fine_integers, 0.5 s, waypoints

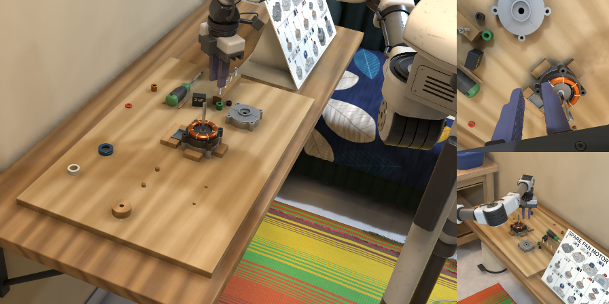R 695 -1 167, 0 0 -100, -96 27 0, 22. Base. Camera -33 1008 898, 44 -66 -60, -79 -61 9
69495,-130,16660,-18950,25029,-10,2160,0,0,0

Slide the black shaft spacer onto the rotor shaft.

72701,-10245,11258,-7372,30561,-83,2160,7,3,0
